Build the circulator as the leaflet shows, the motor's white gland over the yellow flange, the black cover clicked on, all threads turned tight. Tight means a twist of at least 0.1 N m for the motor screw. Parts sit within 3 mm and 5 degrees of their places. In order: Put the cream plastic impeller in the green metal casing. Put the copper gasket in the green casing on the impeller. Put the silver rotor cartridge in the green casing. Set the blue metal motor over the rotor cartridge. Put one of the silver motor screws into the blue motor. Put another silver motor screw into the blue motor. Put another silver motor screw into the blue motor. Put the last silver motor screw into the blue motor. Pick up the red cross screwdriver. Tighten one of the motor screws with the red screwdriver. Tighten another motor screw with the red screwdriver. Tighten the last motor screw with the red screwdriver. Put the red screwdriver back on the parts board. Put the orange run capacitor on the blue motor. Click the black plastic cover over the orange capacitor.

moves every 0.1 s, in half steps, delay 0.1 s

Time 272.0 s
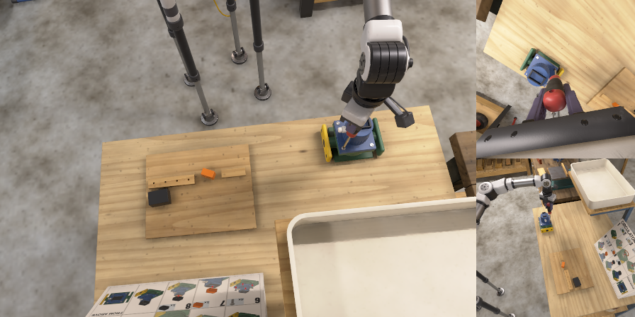C570 R548693339500600500459500409031e545639430

R502500501498376501500
R500498500499376502500
R500500500501376502500
R502500499500384500500
R501506502500424500500
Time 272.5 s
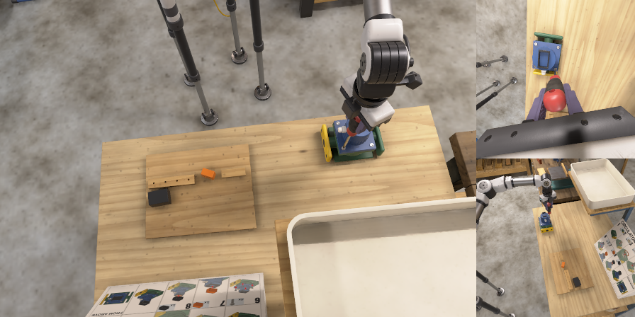C570 R548693339500600500561500421031e543634430

R501510502
R500510500
R500506500500500500500
hold
hold
R499506498500550500500
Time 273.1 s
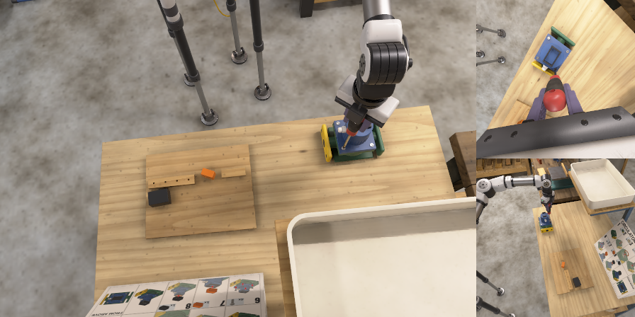C570 R548694339500600500578500438031e543634430

R499506498502600499500
R499506498502626499500
R498506499500630500500
R498506501500630500500
R498506501500630500500
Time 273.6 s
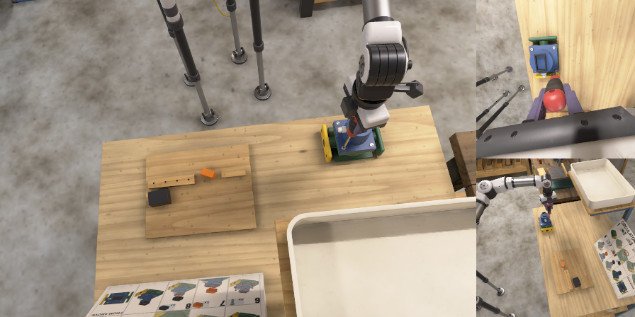C570 R548694339501600500502500400031e545638430

R500506500501630502500
R499506498501630502500
R498506499501630502500
R498506501501630502500
R498506501501630502500
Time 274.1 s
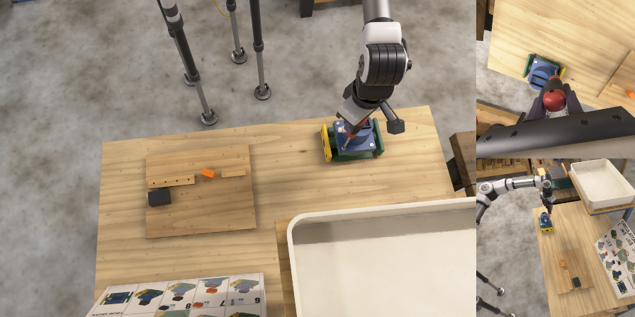C570 R548694339501600500411501455031e546642430

R498506501501630502500
R498508501501630502500
R498508501501628502500
R498508501501628504500
R498508501503630503500
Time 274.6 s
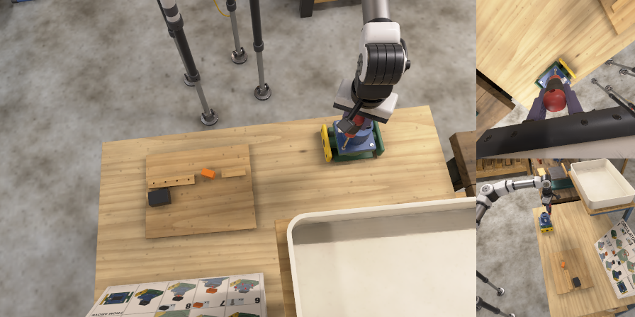C570 R548694340501600500420501560031e547646430

R498508501503630503500
R498508501503630503500
R501508502503630503500
R500508500503630503500
R500508500502630501500
